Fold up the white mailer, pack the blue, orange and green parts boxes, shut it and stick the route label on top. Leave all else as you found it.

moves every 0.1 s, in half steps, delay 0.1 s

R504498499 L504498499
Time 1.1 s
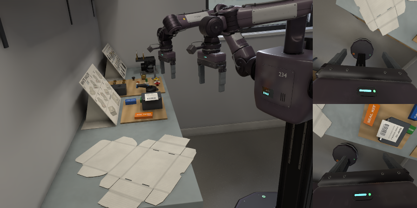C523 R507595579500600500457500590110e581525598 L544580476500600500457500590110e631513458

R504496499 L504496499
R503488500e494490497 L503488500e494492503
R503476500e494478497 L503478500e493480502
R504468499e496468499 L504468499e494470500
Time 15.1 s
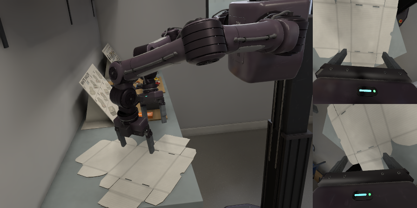C523 R488620489506595468431527567110e517547579 L473621444509598515587500451110e526524398

R512500462513478518500e475472443
R509500470513480515500e481476448
R509500476512484514500e483474451
R507500481510486513500e488478458
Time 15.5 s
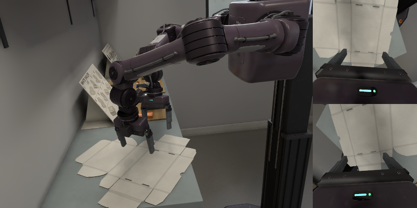C523 R491621481499598479418511556110e511541567 L473621444509598515587500451110e526524398

R504500487509488511500e492486468
R504500490506492508500e495488479
R504500496503494506500e497490486 L503498503
R503498500501496504500
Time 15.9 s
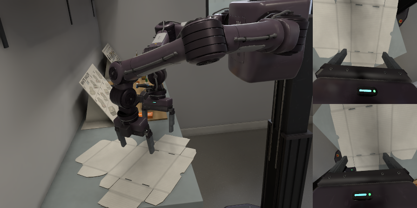C523 R491621478493598484413502550110e509536560 L473621444509598515587500451110e526524398

hold
hold
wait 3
R504498501
hold
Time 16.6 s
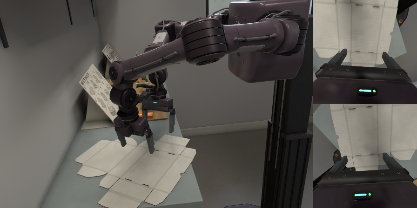C523 R491621478492598485413500549110e509536559 L473621444509598515587500451110e526524398

hold
R503498503
hold
R501502501500500500479 L503502500500500500479
R503520500 L503520500
R503544500500500500460 L503544500499498501460
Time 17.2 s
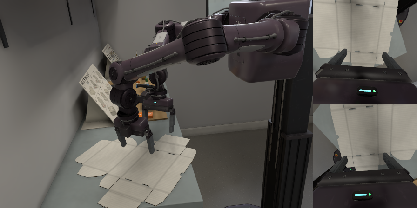C523 R491622478492598485413500549110e509536559 L473622444509598515587500451110e526524398

R501572499500500500460 L501570499499498501460
R501588499500500500460 L500588497501500501460
R500588500501500501460 L503590497501500501460
R500576500500500503460e505536480 L503578497499498501460
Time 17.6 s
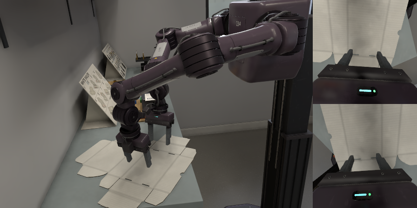C523 R491639477492599485413500549061e510544557 L473639443509598516587500451067e525532400

R503556500499500501460e504524484 L503556500499500501460
R504538501 L504536501500500500469
R504526501 L504524501
R503518503 L503518500
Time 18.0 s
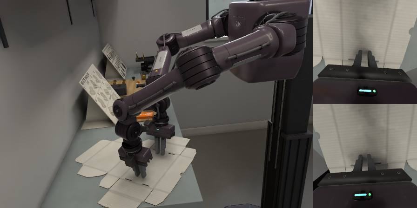C523 R491651477491599485413500549014e511550553 L473651443509598515588500452014e524540404

R501508501 L501510501
hold
hold
R499506507501496499500 L503504506500498500500
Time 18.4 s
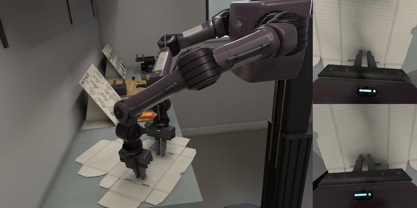C523 R491652477491598485413500549014e511551553 L473652443508598515588500452014e523542405

R495504514500492500500 L504504510500494500500
R491504524500490500500 L506504517501490501500
R489504531500488500500 L509504522501488501500
R488504536500484500500 L512504528501484499500
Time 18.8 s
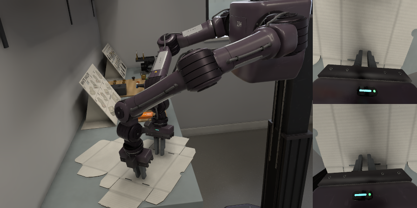C523 R490652479493598484410500543014e511550555 L473652444506599515590501457015e524542404

R487504540501482501500 L515504531501482499500
R484504543501480501500 L515504531500480500500
R484504543503478500500 L515504534501478499500
R482504544501478499500 L515504534503476500500
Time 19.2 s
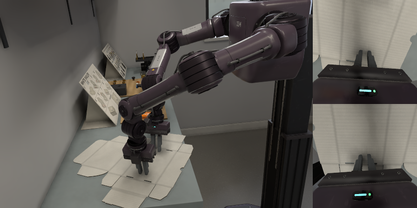C523 R487652487495598483405500530014e511548560 L475652450504599516596501471014e524543403

R482504544500476500500 L516504535501476499500
R482504544500476500500e500484517 L515504536501476499500
R482504541500478500500 L516504538500478500500
R482504539501480501500 L516504535500480500500
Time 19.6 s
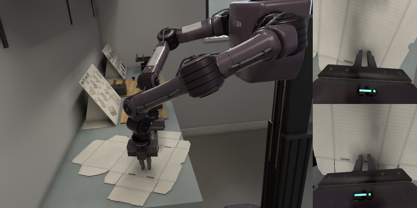C523 R483652495498598482401500512014e511545565 L478652457502599517599500489014e525546403

R485504536501480501500 L513504532503482500500
R486504529501482501500 L510504529503482500500
R489504523501486499500 L509504525500486500500
R493504519501490499500 L507504521500490500500e496506513
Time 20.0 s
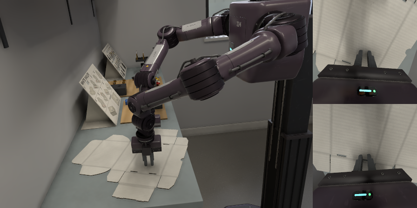C523 R479652502500598482400500498014e512543568 L480652463499599517600500503014e525548403

R495504514501492501500 L506504517501492501500e496504510
R496504510 Le499502504
L503504506501498499500
R500504503500500500500 L503504503
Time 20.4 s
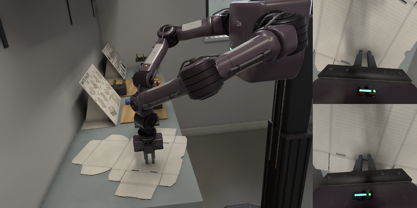C523 R478652504501599483400500493014e512542568 L481652466498599517600501507014e525548405

hold
hold
R496506504500498500500 L503506506
R490506507500496500500 L503506508500498500500
R485506510500496500500 L504506513500494500500
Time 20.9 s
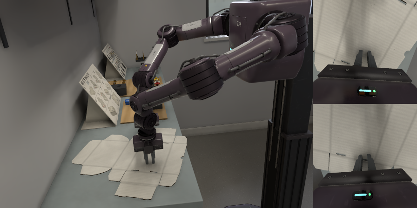C523 R478652504502598483400500492014e512542568 L481652466498599517600500508014e525548405

R480506512501494501500 L505506515501492499500
R476506510501490501500 L505508518503490500500
R473506513499490501500 L503506520501490501500
R472506512499490501500 L506508523500490500500
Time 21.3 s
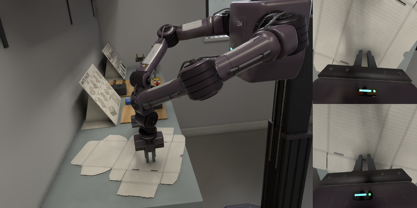C523 R474652506503599484401500486014e511541566 L481652468497598517599501514014e525549406

R472506512500488500500 L506508525501488499500
R472508509500488500500 L506506525503488500500
R475506509500490500500 L505506524501490501500
R477506506501490501500 L505508521500490500500
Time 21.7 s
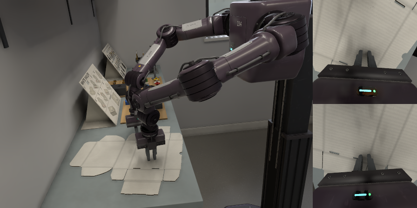C523 R468652508504598483402501478014e510541564 L482652472496599517597500523014e524550407

R480506506499492501500 L505508518501492499500
R485506505499494501500 L503506517503494500500
R489506503500496500500 L502506513501496501500
L502508510
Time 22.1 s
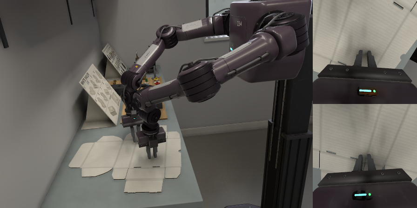C523 R464652510505598483404500472014e510541560 L482652475495599516596500529014e524551409

hold
hold
R500494500 L501482504
R500480500 L500460500
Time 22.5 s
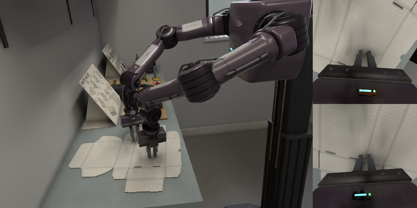C523 R463652510505599484404501471014e510541559 L482652476494599516596501529014e524552410

R501462504 L484448471497502500500
R503450508501502501500 L476452438493508499500
R496456527506508503500e500468508 L469466420493512499500e498464482
R487468546511514503500 L461482407490514499500e500470489
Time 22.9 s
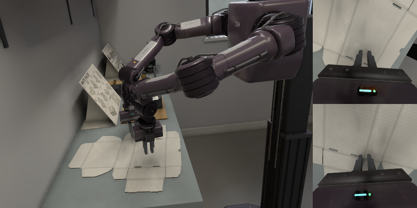C523 R462645511505599484404500472014e510537563 L479643470496599514597501526015e524546405

R483476556514518503500 L457488403489514497500e500476494
R480482561514518503500 L457488403489514497500e499478499
R483486558513516501500 L459488407490512499500e493482504
R485486550510514501500 L464486413490512499500
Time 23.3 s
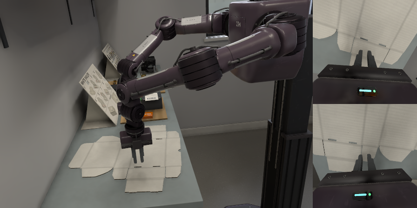C523 R458640523501600493401500484014e510531566 L470640449498600507599501516015e524540402

R492490537509510503500 L473488430490510499500
R495492526507508501500 L481492451494506500500
R499496516 L491496475497504500500
hold
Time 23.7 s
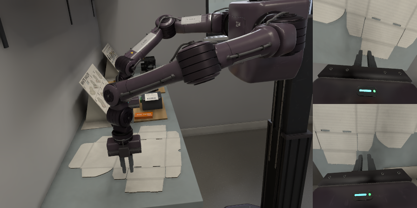C523 R455637531500600500400500493014e510530568 L463638433500600501600500508015e524537402

hold
R503498500
hold
hold
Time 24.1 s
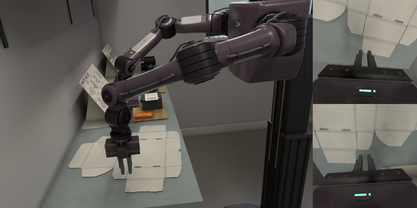C523 R455637532500600500400500493014e510530568 L462637432500600500600500507015e524537403

hold
L504500501
R504498499
hold
hold
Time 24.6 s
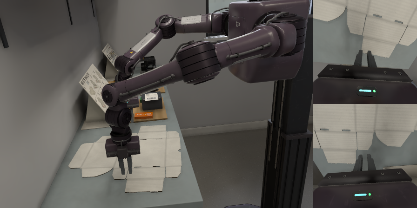C523 R455637532500600500400500493014e510530567 L462638432500600500600500507015e524537403

hold
B500504495
B502514481
B504526465
L501500496 B505533458
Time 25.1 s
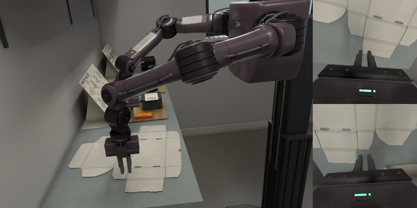C523 R456637533500600500400500495014e512530567 L461637434500600500600500505015e521537402

B504530462
B502518477
hold
R504500513
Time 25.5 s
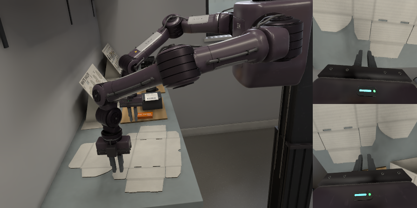C523 R460637535500600501400500506014e520530565 L454638436500600501600500494015e511537400

hold
hold
hold
hold
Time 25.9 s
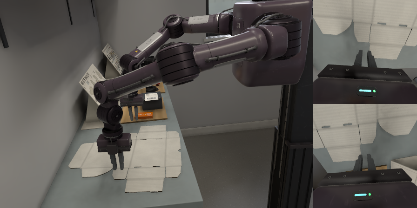C523 R460637538500600500400500506014e520530565 L454637439500600500600500494015e511537400

hold
hold
hold
hold
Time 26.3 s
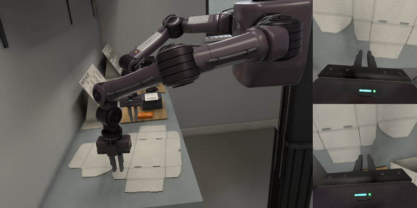C523 R460637536500600500400500506014e519530565 L454638437500600501600500494015e511537400

R500516500500498500500 L501516501500502500500
R497536497500494500500 L499536501500506500500
R494552494500492500500 L496552504500508500500
R491558495499492501500 L496556507499506501500
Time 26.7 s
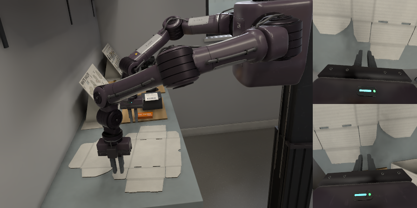C523 R460641537501600500400501504014e519533563 L454642438500600500600500492015e511539402

R497548494 L500546506499504501500
R503530497501498501500e501534479 L503530503
R504516499e500528483 L503516503
R504512499 L506510500
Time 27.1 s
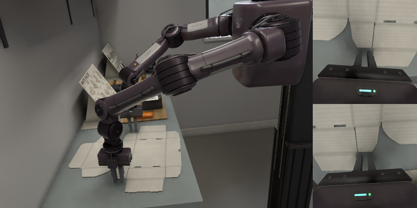C523 R458652535500600500400500500014e518541558 L452652439500600500599500489015e510545408

L504506499
R503506500
hold
hold
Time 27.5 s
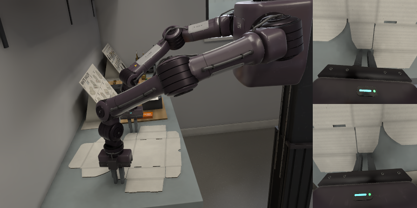C523 R458653535500600500400500500014e518543557 L453653439499600500599501489014e510546409

R503504494 L504502507
R501502490 L503500514
R503500486 L505500518
R504500484499500501500 L505500515
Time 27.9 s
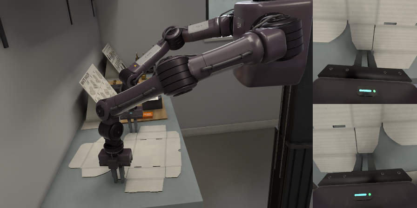C523 R458653535500600500400500500014e518543557 L453653440500600499599500489015e510546410

R503500491499500510500 L504498510502502507500
R503498491499500516500 L504498510503502517500
R503498491499500518500 L504496510503500520500
R503498491499502518500 L504496510505498518500
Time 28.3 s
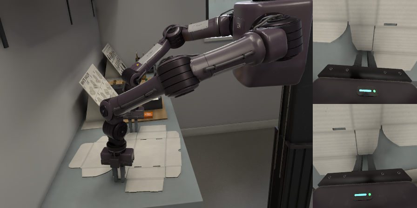C523 R458653534492600502400492500014e519541560 L453653441492600499599508489014e511546405

R505498491496514513500 L506498511506486511500
R505500491493524504500 L506498511507476504500
R504498493493518499500 L504498510507482498500
R503496491491504497500 L504494510507496496500
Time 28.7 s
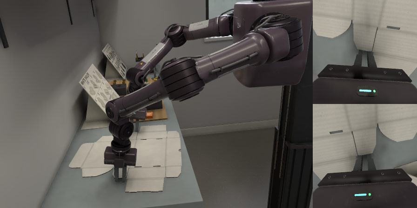C523 R458652534486599502402485512014e521541566 L453652441485599500599515501014e513546399

R501490490489498497500 L503488511510502496500
R503482489489496497500 L503482511513504496500
R503478486486496497500 L504478513515504495500
R502476483480496498500 L503474517518504495500
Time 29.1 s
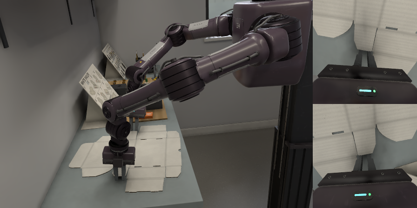C523 R458650534488599496401489512014e522541568 L453650441489599506599511500014e513545398

R501472476477490498500 L502472524521510495500
R498470468477486495500 L502470532523514494500
R499472458476490493500 L504470542522510491500e492492514
R499476455479496493500 L505476544521504490500
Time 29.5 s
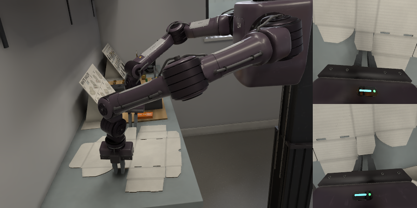C523 R458644530492598480400493507014e523539572 L453644446494598521600507495015e514544394

R501482456483498492500 L505482544518502490500
R500486453484498493500 L507486548514502491500
R500494453487500496500 L507494545511500494500
R500502453490500499500 L507502545510500498500
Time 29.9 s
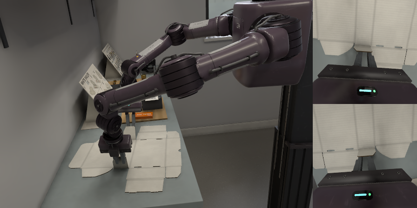C523 R457641520498595467400499506014e522540569 L454641456501595532600501494015e513544398

R501510456492500500500 L506512542508500500500
R502518460 L505518541
R501522465501500501500 L505522535499500501500
R502526469506500500500e485512452 L506526531493500502500
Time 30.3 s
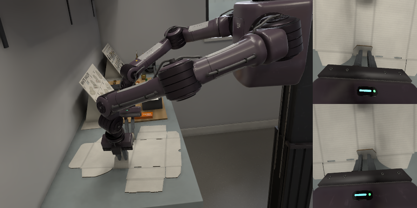C523 R457644510498593463400500505014e521543564 L454644465502593536600500494015e512547403

R502524474511500500500 L505524524489500500500
R501520479514500500500 L505520521489500500500
R502516483514500500500 L505516515487500502500
R503510489511500500500 L504512510487500502500
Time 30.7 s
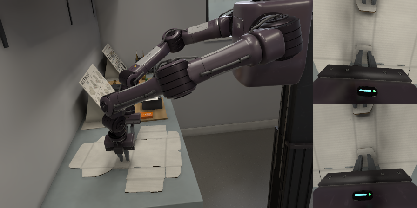C523 R456650505499596471400500505014e518545555 L455650470502596529600500494015e510549412

R503506494 L503506506492500500500
R503502500 L504502501
R504488513494500500500 L503488489508500500500
R505472530486500500500 L502472472517500500500
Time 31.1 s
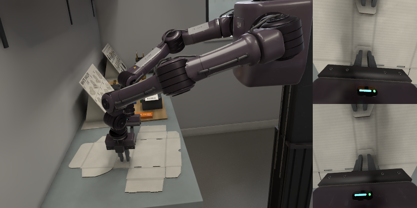C523 R456650504499597475400500505014e517546551 L455650471502597524600500494014e510549417

R505460544487500502500 L501458456513500501500
R509458548 L502458452506500500500
R514470555506500500500 L505470443494500500500
R517484563516500498500 L511484436483500500500
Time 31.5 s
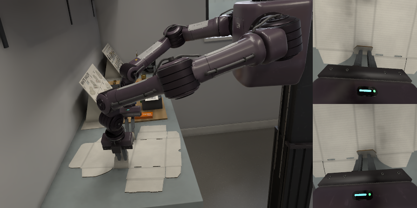C523 R457643514498595469400500505014e520542563 L454643461501595531600500494015e511546404

R540496571524500498500 L530494426475500500500e505474474
R564502575530500498500e515474536 L555502417472500501500e512476459
R586508561525500500500e518478542 L578506428476500502500e522486446
R598510542520498500500 L594512446482502502500e524494449
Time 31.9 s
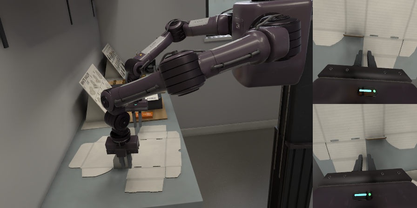C523 R467642529499599487400500505014e523536572 L462642445500599513600500494015e514541395

R604514522513496498500 L603516465486504500500
R605518509510496498500 L603518480490504499500
R603520502507496498500 L602520487493504499500
R596518501506496500500 L596518490494506500500
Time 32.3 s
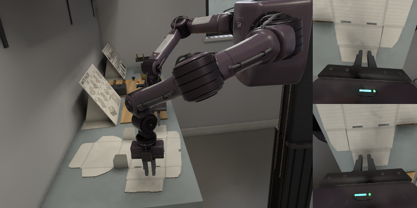C523 R490646534499600497400499503014e530534582 L485646438500600503600500491015e520540383

R579514501504496499500 L578514491
R557508499504496499500 L555508495497502500500e505500491
R530504498e500500500 L531504497e497500503
Re496498496
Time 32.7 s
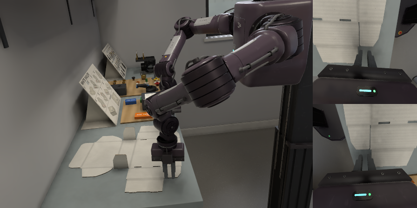C523 R506649534500600500400500500014e534536587 L500649436500600500599500489015e524541377

hold
hold
hold
hold
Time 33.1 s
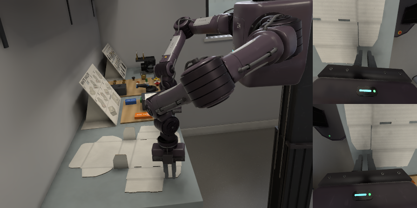C523 R505649534500600500400500500014e534536587 L500649436500600500599500489015e524541377

R501510499 L501510501
R501522496 L499522501500502500500
R501522496 L499522501
R501514496 L500514503
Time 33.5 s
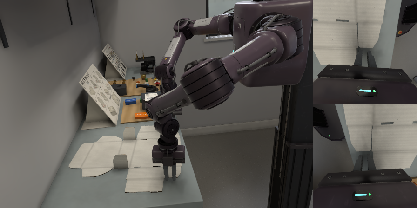C523 R506652533500600500400500500014e533537586 L500652436500600500599500488015e524543378

R501506493 L503506508
R503502489 L504500513
R503502486 L503500514
R501502487499500501500 L502500510500500503500
